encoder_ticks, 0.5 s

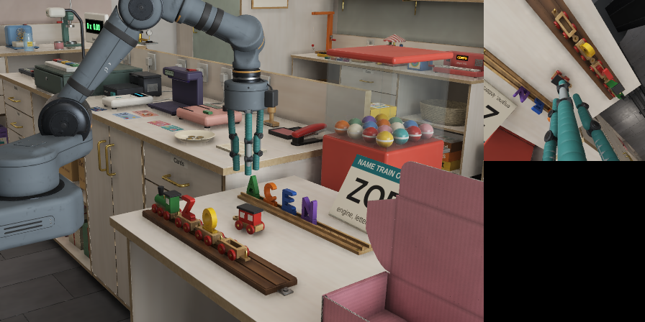R joints -36 61 28 86 -23 77 44, 546 -76 166, 0 -2 -100, -100 -1 0, 37. Torso joints 730. Base. Camera -259 -1178 572, 56 78 -28, 81 -58 1
1635,2738,2370,3024,1788,2925,2548,37,730,0,0,2048

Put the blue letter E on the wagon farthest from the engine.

1834,2412,2600,2636,1723,3130,2590,37,730,0,0,2048
